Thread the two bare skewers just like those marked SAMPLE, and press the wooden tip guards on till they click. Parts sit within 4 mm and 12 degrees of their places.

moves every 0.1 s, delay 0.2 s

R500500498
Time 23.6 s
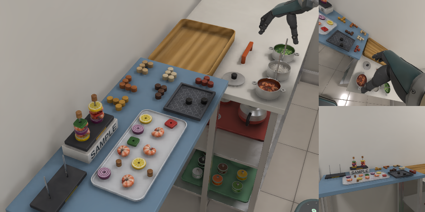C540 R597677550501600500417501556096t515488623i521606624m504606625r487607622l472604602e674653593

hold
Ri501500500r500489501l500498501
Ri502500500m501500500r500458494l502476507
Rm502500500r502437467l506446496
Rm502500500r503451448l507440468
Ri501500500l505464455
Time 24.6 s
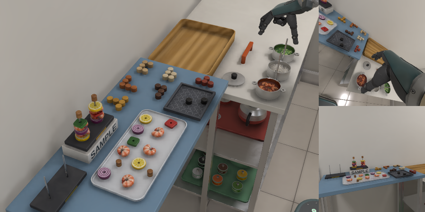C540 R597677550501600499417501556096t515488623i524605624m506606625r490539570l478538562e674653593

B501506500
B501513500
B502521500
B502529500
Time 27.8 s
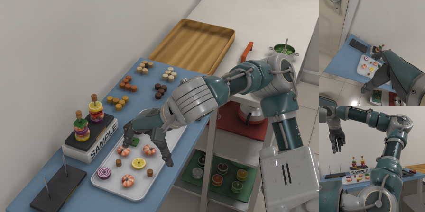C540 R491677418501600500416501555096t515488623i524605624m506606625r490540566l478539560e569653463

B501508500
hold
hold
hold
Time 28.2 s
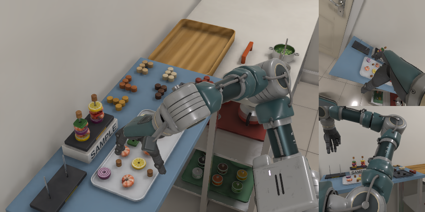C540 R488676414501600500416501555096t515488623i524605624m506606625r490540566l478539560e565653457

hold
hold
hold
hold
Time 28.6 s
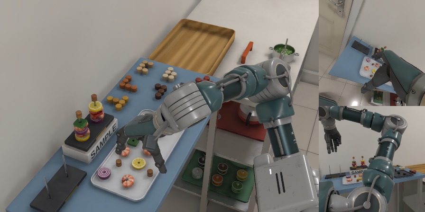C540 R488677414501600499416501555096t515488623i524605624m506606625r490540566l478539560e565653458

R500501500i500498501
R500507507t500506501i500491501m500494500
R498515517500499500500t500511501i500486501m500488500
R497525530500497500500t500512501i500488500m500488500
R497532537500496500500t500513500i500490500m500488500
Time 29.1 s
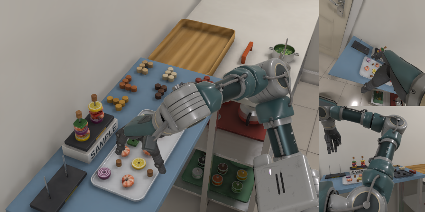C540 R488678416501600500416501555094t515492624i524598626m506602625r490540566l478539560e566655460

R497535541500496501500t500512500i500489500m500488500
R496535541501496501500t500513500i500490500m500488500
R496535542501496500500t500505500i500499500m500498500e520529520
R496536542501496500500t501516499i500494500m500494499r500500498l501500498
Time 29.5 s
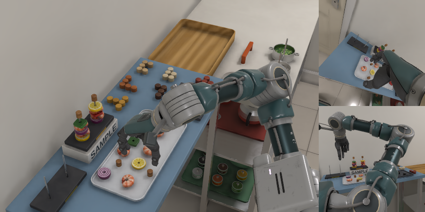C540 R487689430501600499414501551065t515506624i524585626m506588625r490540566l478539560e570665468

R496536542500496500500t500502500i500498500m500496500r499500500l501500500
R496536541500496501500t500508499i500494499m500494499r500500499
R496534539501496501500t499495500i500501499m500499500r500500501l500500501
R497532534501497500500i500502500
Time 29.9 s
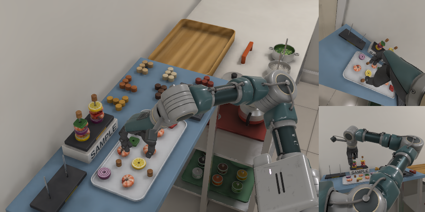C540 R485704447501600500411501546045t516519624i524578626m506580625r490540565l479539559e578677475

R498527520
R499521507
R500512499
hold
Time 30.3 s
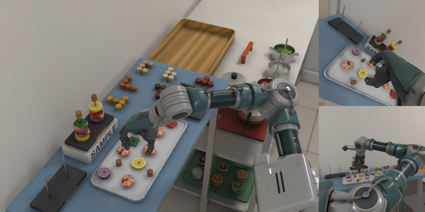C540 R484717461501600500409501542049t515515624i524579625m506578625r490540566l479539559e583686479

hold
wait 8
R501499498
R501499497
hold
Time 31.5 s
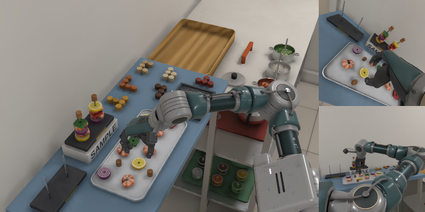C540 R484721461500600500409500542049t515514624i524579625m506579625r490540566l479539559e583688480

hold
hold
R500507499e505501501
R501515499
R501521499
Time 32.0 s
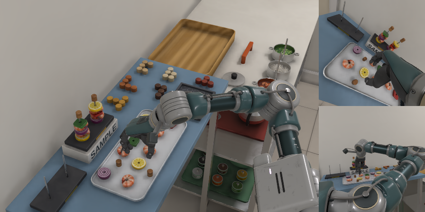C540 R484721461500600500409500542049t515514624i524579625m506579625r490540566l479539559e583688480

R501521499
R501518499
R501513499
R500510499
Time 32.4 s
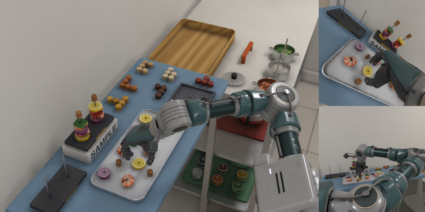C540 R484730461500600500409500542049t515514624i524579625m506579625r490540566l479539559e584691480

R500508499
R500505499
R501503499500499500500
hold
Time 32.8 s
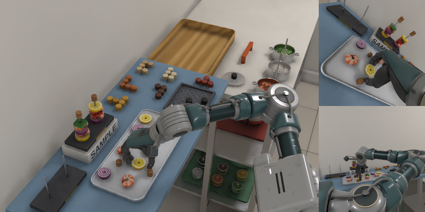C540 R484732461500600500409500542049t515514624i524579625m506579625r490540566l479539559e584692481

Rt501500501i500499500
hold
Rt500505500i500495500m500496500
R500503499i500495500
R500502499t500505500i500495500m500496500
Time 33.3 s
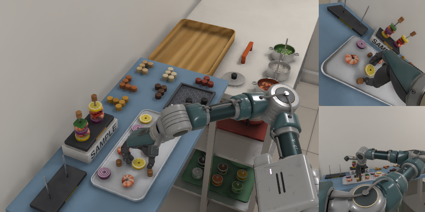C540 R484732461500600500409500541049t515515625i524578625m506578625r490540566l479539559e585692481

Rt500505500i500495500m500496500
Rt500505500m500496500
Rt500505500
Rt500503500m501500500
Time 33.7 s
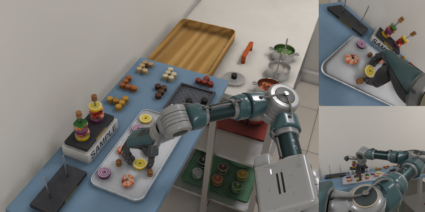C540 R484732461500600499409501541042t515516625i524573625m506573625r490540566l479539559e585692481

Rt501508499i500497500m500499500r500500498l500500498
Ri500497499m500498499r500500497
Rt501509498i500496499m500496499r500500497l501500497
Rt500509499i499495499r500500497
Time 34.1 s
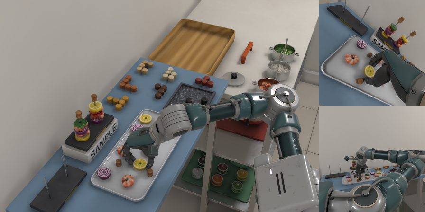C540 R484732461500600500409500541039t515518625i524571626m506572625r490540565l478539558e585692481

R500500499r500500497l501501498
R500490499r500500497l500500498
R498478497r500500497l500500498
R487468491e485482495
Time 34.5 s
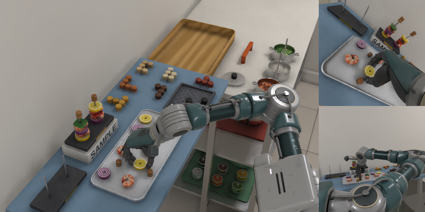C540 R484731461501600500409501541037t515519624i523570625m506571625r490540561l479540555e584692480

R473466484r500501498l500501498
R461471478
R455477475
R453479474t501507499r500502499l500501499
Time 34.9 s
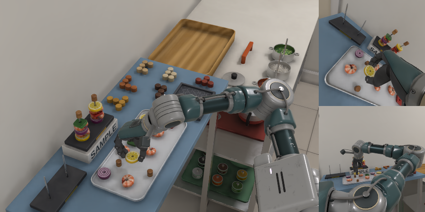C540 R477720457500600500409500541036t515519624i523570625m506571625r490540558l479540553e578686479

R454479474e453483479
R454480474e455484476
R454480474e455486473
R453480474e454489469
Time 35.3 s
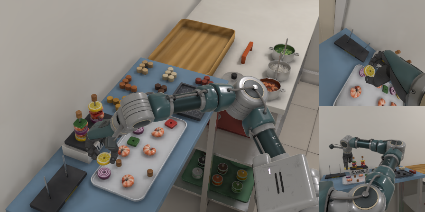C540 R456711446501600500409501541036t515519624i523570625m506571625r490542557l478541552e554677469

R454480474
R456481475
R460483477
R468487482
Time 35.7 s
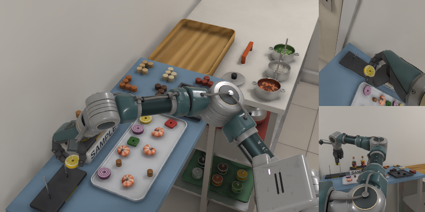C540 R437703436501600500409501541036t515519624i523570625m506571625r490542557l478541552e535673456

R479490488
R490494494
hold
hold
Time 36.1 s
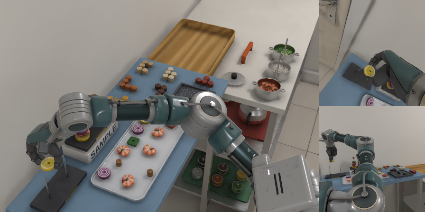C540 R427699431501600500409501541036t515519624i523570625m507571625r490542557l478541552e527672447

hold
hold
R496506492
R492512487
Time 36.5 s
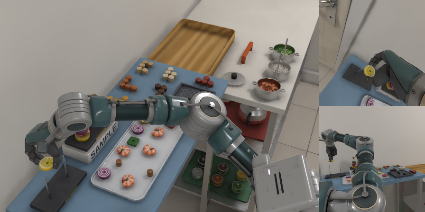C540 R427699431500600500409500541036t515519624i523570625m506571625r490542557l478541552e526672446

R492516488
R496515494e496504499
R499514497
R500512498
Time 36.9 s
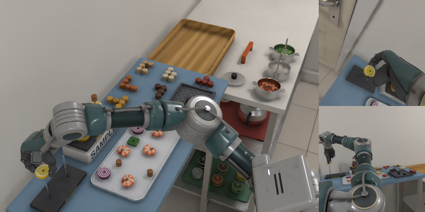C540 R424705428500600500409500541036t515519624i523570625m507571625r490542557l478541552e524674445

R501515498
R501519499
R501525499
R500530499
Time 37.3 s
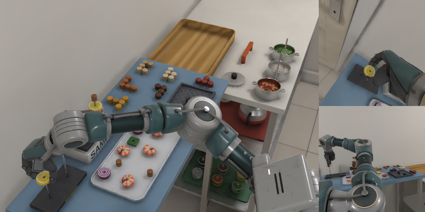C540 R424710427500600500409500541036t515519624i523570625m506571625r490542557l478541552e524675446

R500533499
R500533499e500512506
R500528499
R501521498
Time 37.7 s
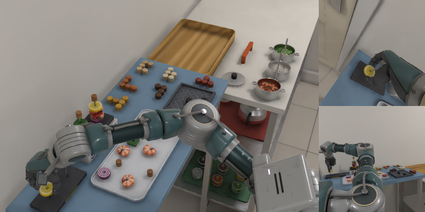C540 R424724428500600500409500541036t515519624i523570625m506571625r490542557l478541552e524682450

R501511498
hold
R500501499
hold
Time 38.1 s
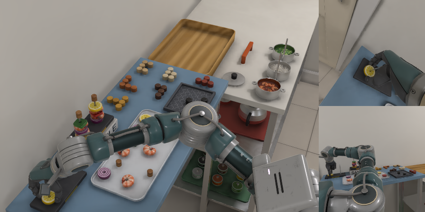C540 R424729428500600500409500541036t515519624i523570625m506571625r490542557l478541552e524684451

hold
Rt500504500i500498500m500498500
Rt500501500i500501500m500501500
Rt500499500
R501499498t500498500i500501500m500502500
R501489498t500497500i500502500m500502500
R501476498t500497500i500503500m500503500
R500459499t500497500i500506500m500505500r500498502l500499501
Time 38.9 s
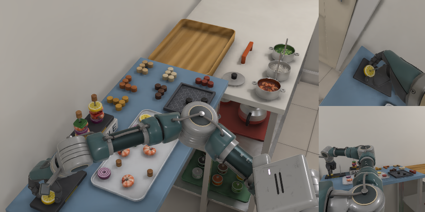C540 R424729428500600500409501541039t515518625i524572626m507573625r490542557l478541552e524684451

R502451500t500499500r500499504l500500503
R510450505l500499504e508478496
R520458512r500500502
R533474522r500500502
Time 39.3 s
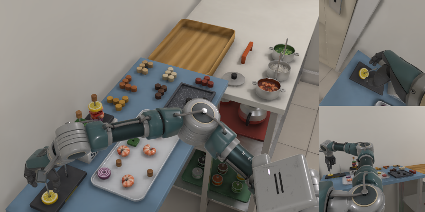C540 R424716428500600500409500541048t515515625i524577626m507578625r491541559l478541553e524679448

R542490528l500500502
R546500531r500500502e542501536
R547502531r500500502e544502533
R546504530l501500501
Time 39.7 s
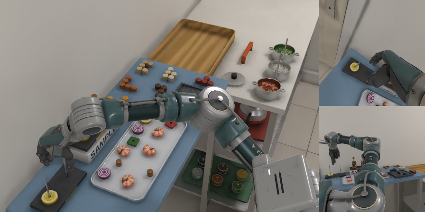C540 R435704436500600500409500541048t515515625i524578626m507578625r490541562l478540556e535673456

R546506530r500499503l501499502
R545509530r500500502
R545512530r500500501
R544515529e547515519
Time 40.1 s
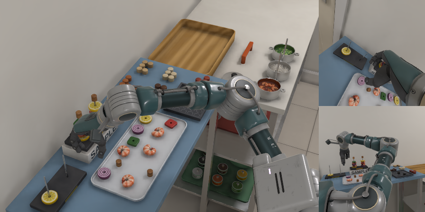C540 R457706450500600500409500541048t515515625i524578626m507578625r491540565l479540559e558677471

R544517529e548516516
R544517528e548518513
R543517528
R541519527
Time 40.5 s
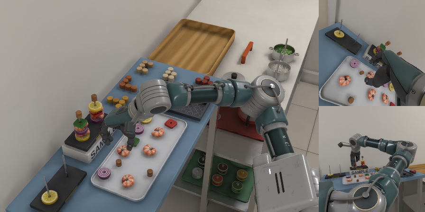C540 R473711461500600500409500541048t515515625i524578626m507578625r491541566l479539559e573682477

R536520524
R524520515
R511517506
R503511501
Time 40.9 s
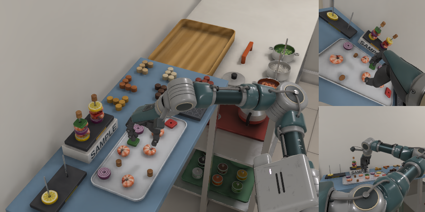C540 R491720473500600500409500541048t515515625i524578626m507578625r491541566l479539559e594692480

hold
hold
R500499498
hold
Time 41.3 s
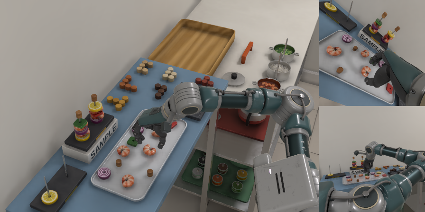C540 R492724474500600500409500541048t515515625i524578626m507578625r491541566l479539559e595694480

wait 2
R499507500
R499514502
R499517501
R500514500
R500511499
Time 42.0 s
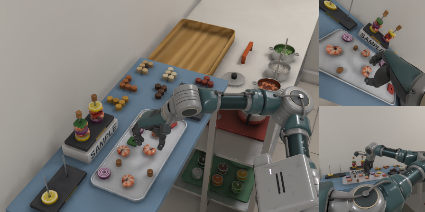C540 R492728475500600500409500541048t515515625i524578626m507578625r491541566l479539559e595695481

R501509499e503501500
R500506499
hold
R500502498
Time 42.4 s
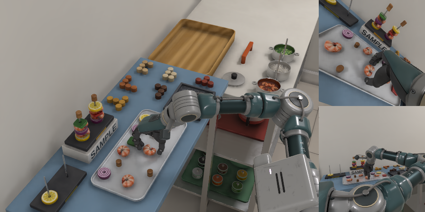C540 R492732475500600500409500541048t515515625i524578626m507578625r491541566l479539559e595696481

hold
hold
R501502499t500505500i500495500m500495500
hold
Ri500495500m500495500
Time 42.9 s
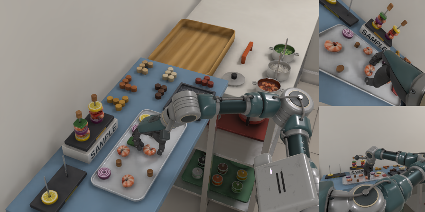C540 R492732475500600500409500541047t515515624i524577626m507577625r491541566l479539559e595696481

Rt500505500i500495500m500495500
Rt500505500
Rt500505500
Rt500503500
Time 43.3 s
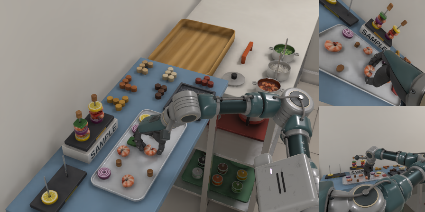C540 R492732475500600500409500541038t515517625i524571626m507570625r491541566l479539559e595696481

Rt501507499i500497499m500498499r500500498l500500499
Rt501509499i500496499m500497499r499500497l500500497
R500502499t501510498i500496499m500496499l501500497
Rr500500497
Rr500500497l501501498
